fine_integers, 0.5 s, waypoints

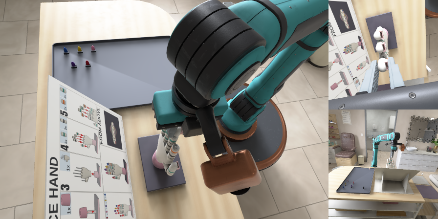R 603 238 291, 0 0 -100, -100 4 0, 19. Camera 723 382 692, -23 -42 -88, -96 26 12
60278,23781,29057,-21756,22621,11,1872

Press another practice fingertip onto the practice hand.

60295,23599,28860,-21756,22625,11,972
